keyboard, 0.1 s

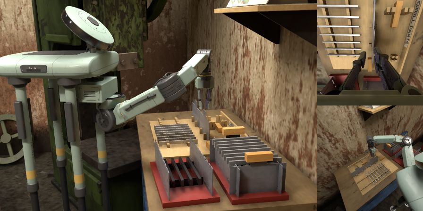R 214 442 1629, 0 100 -1, 99 1 11, 22. Base. Camera 630, -1 26 97, 100 3 0

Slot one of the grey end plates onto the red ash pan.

> d1 f1 w8
